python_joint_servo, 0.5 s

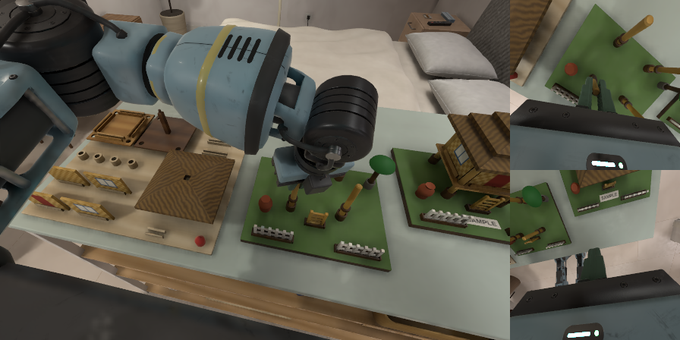R joints 13 130 27 111 128 -83 34, 421 -351 279, 0 -1 -100, -1 -100 1, 0. L joints 128 8 -98 104 -97 89 -61, 459 -14 112, 27 11 -96, 39 -92 0, 11. Torso joints 389. Base. Head 12 51. Camera 195 15 466, 61 13 -78, 20 -98 0
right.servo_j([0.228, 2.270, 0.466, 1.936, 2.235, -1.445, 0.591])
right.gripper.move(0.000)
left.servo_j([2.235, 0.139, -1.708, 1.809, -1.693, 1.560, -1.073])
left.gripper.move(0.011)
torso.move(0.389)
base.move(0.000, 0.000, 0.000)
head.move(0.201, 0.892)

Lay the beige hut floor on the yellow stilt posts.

left.gripper.move(0.028)
